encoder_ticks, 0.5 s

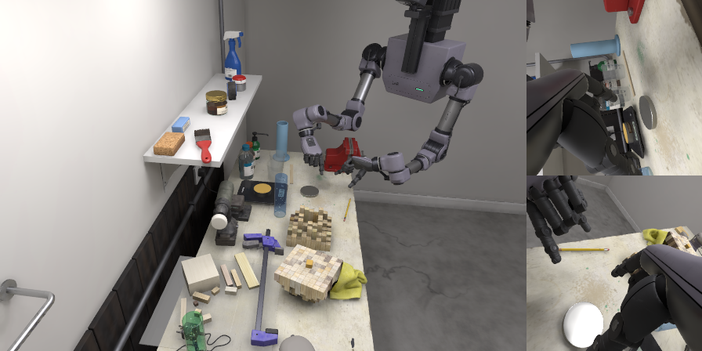R joints 34 -9 84 26 -100 -57, 585 -110 132, 1 0 -100, 35 94 0, 68, tips 15 -10 124, 26 102 126, 5 43 74, -11 40 66, -27 38 60. L joints 5 -4 88 -120 64 40, 521 9 102, 79 -30 -53, 30 95 -9, 66, tips 15 8 124, 25 -101 126, 5 -43 74, -11 -40 66, -27 -38 59. Torso joints 702. Base. Camera 1697 774 941, -58 -63 -52, -74 67 1
2437,1949,2999,2348,911,1399,68,15,-10,124,26,102,126,5,43,74,-11,40,66,-27,38,60,2103,1998,3052,681,2782,2501,66,15,8,124,25,-101,126,5,-43,74,-11,-40,66,-27,-38,59,702,0,0,2048

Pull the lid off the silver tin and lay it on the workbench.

2438,1949,3006,2350,902,1404,67,16,-11,123,26,103,126,5,43,74,-12,40,65,-27,38,59,2103,1998,3052,681,2781,2501,66,15,9,124,26,-102,125,5,-44,73,-11,-40,66,-27,-37,58,702,0,0,2048
